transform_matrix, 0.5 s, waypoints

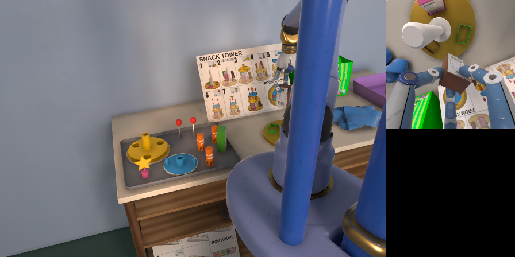R 464 -341 176, 1 0 -100, 94 33 1, 30, tips 0 -21 146, 22 13 146, -20 12 146. Base. Camera -363 517 711, 76 -39 -52, -50 -86 -7
matrix: -0.327 0.945 0.009 0.464 0.945 0.327 0.002 -0.341 -0.001 0.009 -1.000 0.176; gripper: 0.030; thumb: 0.000 -0.021 0.146; index: 0.022 0.013 0.146; middle: -0.020 0.012 0.146
base: 0.000 0.000 0.000

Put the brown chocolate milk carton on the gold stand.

matrix: -0.107 0.994 0.000 0.401 0.994 0.107 -0.001 -0.376 0.000 0.000 -1.000 0.122; gripper: 0.016; thumb: 0.000 -0.012 0.143; index: 0.007 0.007 0.140; middle: -0.005 0.006 0.140
base: 0.001 0.000 0.000
